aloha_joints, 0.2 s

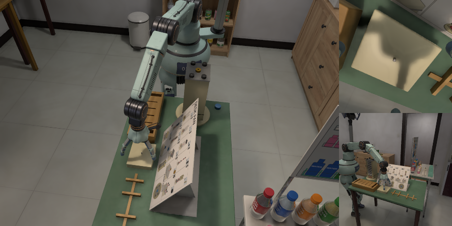R joints 31 70 53 3 53 -13, 558 -350 77, 0 1 -100, 94 -35 -1, 142, tips 0 -82 147, 71 41 146, -71 41 146. Torso joints 315. Base. Camera 1279 -392 1041, -68 16 -72, 21 98 3
[0.548, 1.226, 0.924, 0.058, 0.929, -0.221, 1.00, 0.000, -0.082, 0.147, 0.071, 0.041, 0.146, -0.071, 0.041, 0.146, 0.315, 0.000, 0.000, 0.000]

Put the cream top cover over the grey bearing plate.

[0.547, 1.226, 0.934, 0.058, 0.909, -0.218, 1.00, 0.000, -0.082, 0.147, 0.071, 0.041, 0.147, -0.070, 0.041, 0.147, 0.315, 0.000, 0.000, 0.000]
